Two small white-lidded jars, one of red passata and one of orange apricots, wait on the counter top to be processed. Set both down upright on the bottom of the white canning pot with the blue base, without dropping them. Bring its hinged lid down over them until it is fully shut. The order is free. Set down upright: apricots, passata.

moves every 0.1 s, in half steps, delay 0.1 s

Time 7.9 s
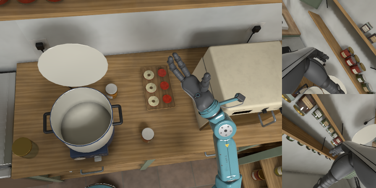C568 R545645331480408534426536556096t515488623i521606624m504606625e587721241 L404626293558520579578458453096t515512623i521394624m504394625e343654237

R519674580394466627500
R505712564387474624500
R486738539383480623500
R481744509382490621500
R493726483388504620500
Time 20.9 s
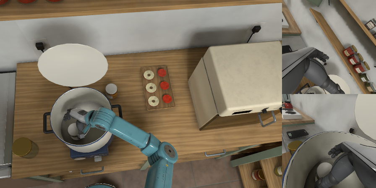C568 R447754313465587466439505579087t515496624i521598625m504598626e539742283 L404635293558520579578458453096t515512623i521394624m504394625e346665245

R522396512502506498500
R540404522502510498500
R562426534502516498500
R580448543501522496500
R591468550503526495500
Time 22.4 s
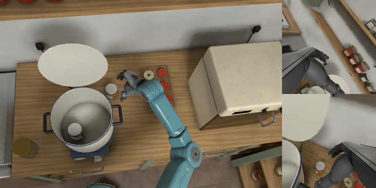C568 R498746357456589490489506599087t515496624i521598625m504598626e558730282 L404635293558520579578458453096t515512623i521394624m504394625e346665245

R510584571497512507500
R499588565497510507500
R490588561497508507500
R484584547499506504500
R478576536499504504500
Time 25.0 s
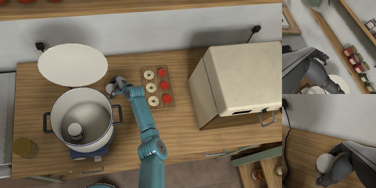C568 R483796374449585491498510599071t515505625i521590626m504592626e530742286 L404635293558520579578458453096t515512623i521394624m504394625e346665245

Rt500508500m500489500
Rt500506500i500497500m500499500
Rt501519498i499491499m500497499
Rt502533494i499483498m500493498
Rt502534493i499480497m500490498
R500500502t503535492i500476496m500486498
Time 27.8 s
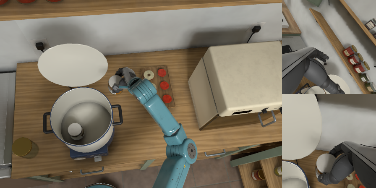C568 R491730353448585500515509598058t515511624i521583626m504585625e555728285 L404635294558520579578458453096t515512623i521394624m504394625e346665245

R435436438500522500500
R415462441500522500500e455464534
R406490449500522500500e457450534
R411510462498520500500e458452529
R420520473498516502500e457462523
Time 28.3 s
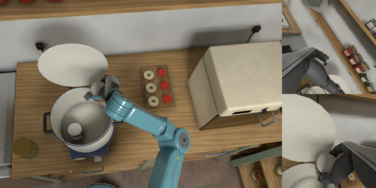C568 R471717336449586511536509593058t515511624i521583626m504585625e543716294 L404635293558520579578458453096t515512623i521394624m504394625e346665245

R437524484500512502500e462474516
R453528496500510500500
R472522501
R488510500
hold
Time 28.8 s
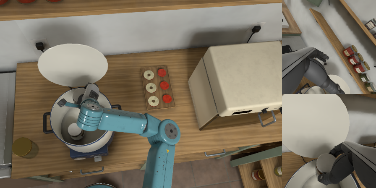C568 R458723334450586515544509589058t515511624i521583626m504585625e536714297 L404635294558520579578458453096t515512623i521394624m504394625e346665245

R500498500
hold
R500502500
R500518500
R502536498
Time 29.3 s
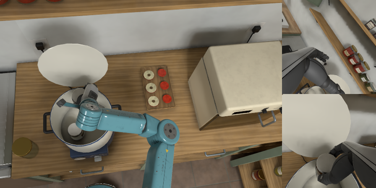C568 R458724334450585515544509589058t515511624i521583626m504585625e536715297 L404635294558520579578458453096t515512623i521394624m504394625e346665245

R502552498
R500562500
R498574500e514536486
R500582500e515538483
R500584498e513540482
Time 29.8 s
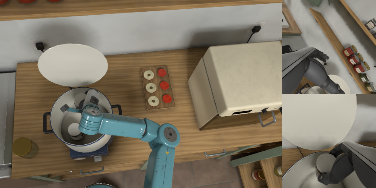C568 R458741334450585515544510589058t515511624i521583626m504585625e539724293 L404635294558520579578458453096t515512623i521394624m504394625e346665245

R500584498t502521497i499486498e511540480
R500578500e509536480
R502570500e507532483
R502558500e506526485
R500550500e502522488
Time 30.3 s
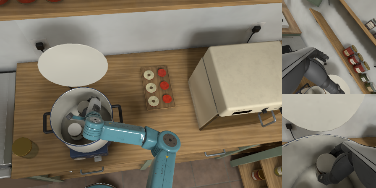C568 R458762334450585515544510589058t515511624i520583625m503585625e541733288 L404635294558520579578458453096t515512623i521394624m504394625e345665245

R500542498e500518490
R500534498e501514492
R500524500e501508496
R500514500
R500508500
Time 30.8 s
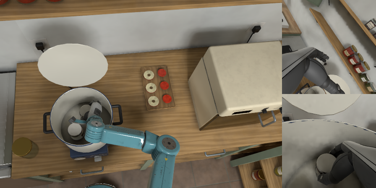C568 R458771334450585515544510589058t515511624i520583625m503585625e541737287 L404635294558520579578458453096t515512623i521394624m504394625e346665245

R502502500500502500500
hold
Rt501521497i500487499
hold
R500498500
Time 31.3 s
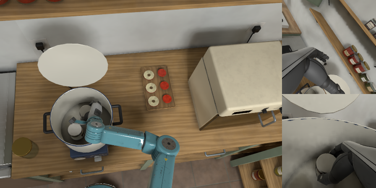C568 R458772334450585516545509589058t515511624i521583625m504584625e541737286 L404635293558520579578458453096t515512623i521394624m504394625e346665245

hold
hold
hold
hold
hold
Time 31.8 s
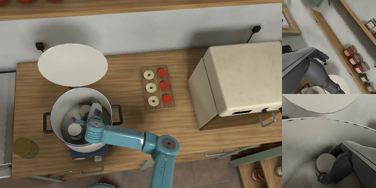C568 R458772334450585516545509589058t515511624i521583625m504585625e541737286 L404635293558520579578458453096t515512623i521394624m504394625e346665245

hold
hold
R500500500t501514498i500491499m501495499
Rt500504500i500497500m500498500
Rt500499500i500501500m500501500
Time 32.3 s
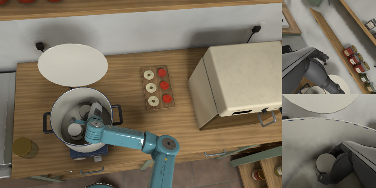C568 R458772334450585516545509589058t515510624i521583625m504585625e541737286 L404635293558520579578458453096t515512623i521394624m504394625e346665245

Rt500499500i500502500m500502500
Rt500499500i500502500m500502500
Rt500499500i500503500m500503500
Rt500494500i500506500m500506500
Rt500492500i500506500
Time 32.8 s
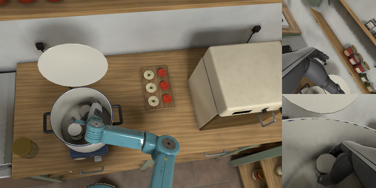C568 R458772334450585516544509589065t515507624i521586625m504588625e541737286 L404635293558520579578458453096t515512623i521394624m504394625e346665245

Rt500494500m500503500
Rt500498500
hold
hold
R500480500t500497500i500504500m500504500
R500458498t500503500i500497500m500497500
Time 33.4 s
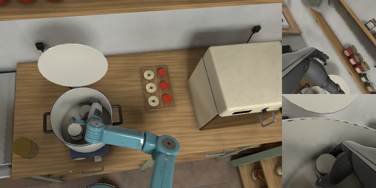C568 R458770334450585516545509589077t515501624i521592625m504592625e541736287 L404635293558520579578458453096t515512623i521394624m504394625e346665245

R498438498t500509500i500490500m500491500
R498424500500498500500t500512500i500488500m500488500
R502408502t500511500i500488500m500488500e498456523
R506398501t500511500i500488500m500488500e500448524
R516394501498496502500t500510500i500495500m500495500e507446519
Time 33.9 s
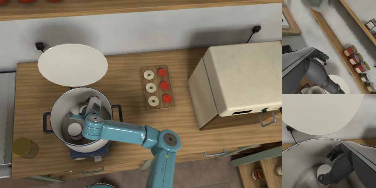C568 R459749334450585516544509589049t515514624i521577625m504578625e541727292 L404635293558520579578458453096t515512623i521394624m504394625e346665245

R531400501496490503500t500503500i500495500m500495500e526450510
R562426506493480505500t500503500m500497500
R590452515493472509500t500501500m500499500
R598466530498468514500t501510498i500493499m500497499
R593466545505468517500t500501500i500499500m500499500
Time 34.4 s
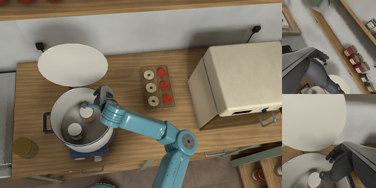C568 R475731337443582502525515596036t515521624i521571625m504573625e558719287 L404635293558520579578458453096t515512623i521394624m504394625e346665245

R579456562512470520500t500501500i500501500
R565446572516474522500
R551442577520478523500t500499500
R541440576522480523500
R530444568522484521500
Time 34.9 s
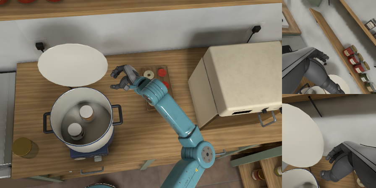C568 R491716355428569498500503600035t515522624i521572625m504572625e567717281 L404635293558520579578458453096t515512623i521394624m504394625e346665245

R518450560519488517500
R502464546514490514500
R489476532512492510500
R490490516
R497496505502500502500
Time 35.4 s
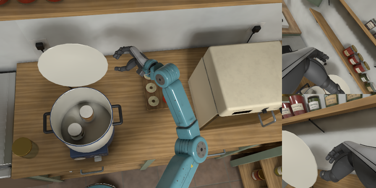C568 R492707366420560499492491599036t515521624i521572625m504572625e561717286 L404635294558520579578458453096t515512623i521394624m504394625e346665245

R500500500
hold
hold
hold
R485502496
R470504493
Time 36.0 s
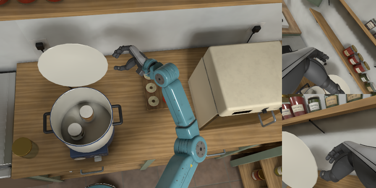C568 R491707366420560499492491599036t515521624i521572625m504572625e561717286 L404635293558520579578458453096t515512623i521394624m504394625e346665245

R460508492e491500506
R456510491
R458510491
R464510492
R481504493502498502500
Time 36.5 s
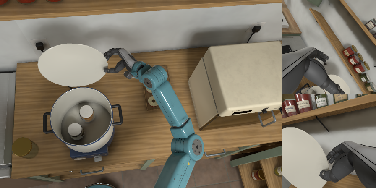C568 R480710364420560499492491599036t515521624i521572625m504572625e558718287 L404635293558520579578458453096t515512623i521394624m504394625e346665245

R495498493509496503500
R504494489513494504500
R506492487515494506500
R506492485515492506500
R503492481517492507500
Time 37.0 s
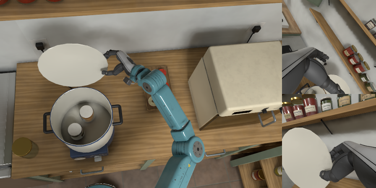C568 R480708361418557501488480597036t515521624i521572625m504572625e560721284 L404635293558520579578458453096t515512623i521394624m504394625e346665244

R503492471521490507500
R506490461523488506500
R504492453525488506500
R504494449527486504500
R503498447529486503500
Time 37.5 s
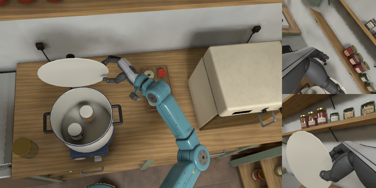C568 R481706350415552505479458589036t515521624i521572625m504572625e567727277 L404635293558520579578458453096t515512623i521394624m504394625e346665245

R503502447529486501500
R503506443528488499500
R502510441528488499500e530514459
R502516439528488497500t500502500
R500520437530490495500t500503500
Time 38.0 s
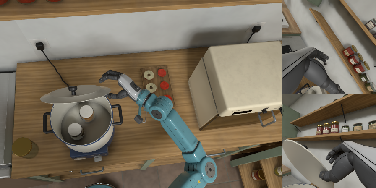C568 R482708335414551510470437572038t515519624i521572625m504572625e574731266 L404635293558520579578458453096t515512623i521394624m504394625e346665245

R497526436530490495500
R495532436529492493500t501504500
R494538438529494493500t501504500
R494544442527496491500
R493546448525498492500t501504500
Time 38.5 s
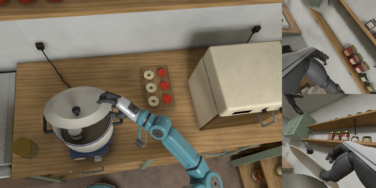C568 R481716320417552518463423552037t515520625i521572625m504572625e578736256 L404635293558520579578458453096t515512623i521394624m504394625e346665245

R490546453523500492500t501504499
R489544461519500493500
R490542467517502493500
R491538473515502495500
R490534479513502496500
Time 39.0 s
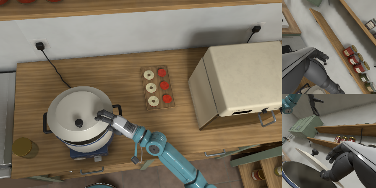C568 R479729309420553530458417536035t515522624i521572625m504572625e578744242 L404635294558520579578458453096t515512623i521394624m504394625e346665245

R491526483510502496500
R494522487508502497500
Rt501502500
R500504498
hold
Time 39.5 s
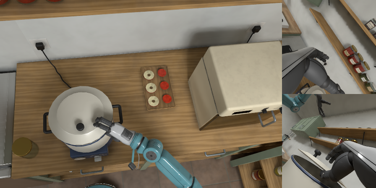C568 R478733307422552534457415532035t515522624i521572625m504572625e577748238 L404635293558520579578458453096t515512623i521394624m504394625e346665245

hold
Rt501502500
R504500497
R509500492
R512502490t500501500
R514504489
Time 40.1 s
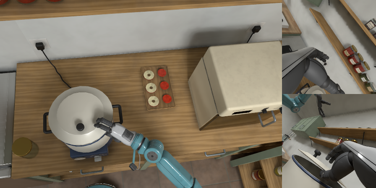C568 R479734306422553534457416532035t516522624i521572625m504572625e577748235 L404635294558520579578458453096t515512623i521394624m504394625e346665245

R512506490
R509508492
R507508495
R506508497
R502506500
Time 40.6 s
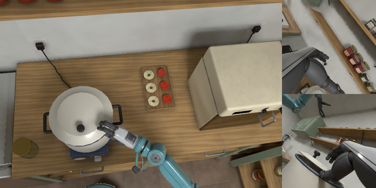C568 R482736304422553534457416532036t515521625i521572625m504572625e576750230 L404635293558520579578458453096t515512623i521394624m504394625e346665245

R500504500
R500504500t500503500
R500506500
R500506500
R500504500
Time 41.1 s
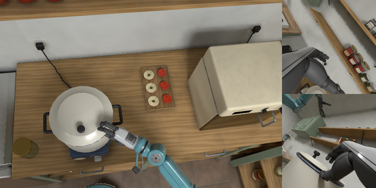C568 R482737304422553534457416532037t515520625i521572625m504572625e575751229 L404635293558520579578458453096t515512623i521394624m504394625e346665245

R500504500
R500504500
R500506500t499504499
R500506500
R504506497
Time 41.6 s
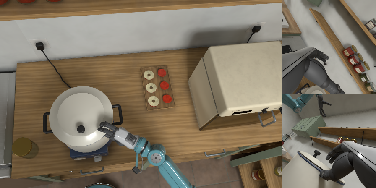C568 R482739304422553534457416532034t515523624i521572625m504572625e574752229 L404635293558520579578458453096t515512623i521394624m504394625e346665245

R511504494
R511502492t500499500
R505502495t500498500
Rt501497500
hold
